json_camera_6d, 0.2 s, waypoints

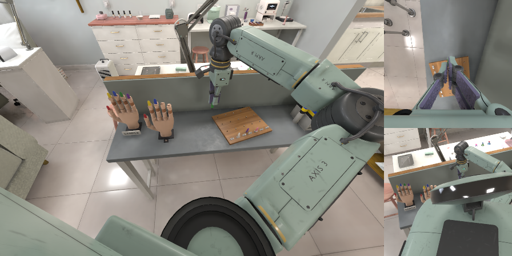R 95 -115 580, 0 66 75, -16 -74 65, 1. Base. Camera 565, 0 -66 -75
{"arm": {"position": [0.095, -0.115, 0.580], "rotation": [-0.987, 0.125, -0.105, -0.164, -0.742, 0.650], "gripper": 0.001}, "base": [0.000, 0.000, 0.000]}

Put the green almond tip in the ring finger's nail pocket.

{"arm": {"position": [0.033, -0.126, 0.556], "rotation": [-0.992, 0.096, -0.086, -0.129, -0.747, 0.653], "gripper": 0.000}, "base": [0.000, 0.000, 0.000]}
